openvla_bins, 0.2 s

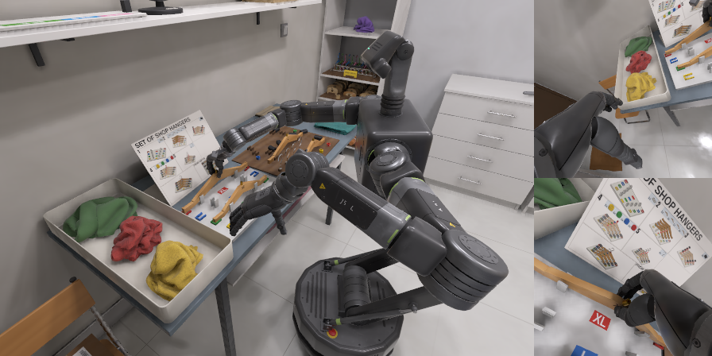R -220 -16 1267, 0 81 58, -83 -32 45, 9, tips 15 35 124, 24 59 125, 6 59 125, -10 42 56, -22 41 51. L -18 124 722, 0 82 57, 99 9 -14, 96, tips 15 12 123, 21 -106 124, 4 -106 125, -13 -107 122, -28 -104 102. Base. Camera 806, 0 -82 -57

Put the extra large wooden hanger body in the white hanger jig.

128 131 131 128 128 128 0 128 128 128 128 128 128 128 128 128 128 128 128 128 128 128 128 128 128 128 128 128 255 128 128 128 128 128 128 128 128 128 128 128 128 128 128 128 128 128 128
